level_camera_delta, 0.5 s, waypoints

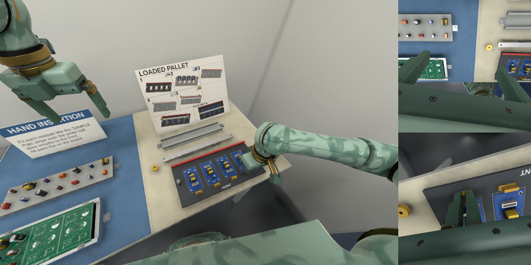R 198 489 216, 0 100 0, -94 0 -35, 7. L -305 234 254, 0 100 0, 98 0 18, 110. Base. Head -10 50. Camera 522, 0 77 64, 100 0 0

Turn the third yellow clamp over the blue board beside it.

R496487499500509500512 L500500500 B500500500
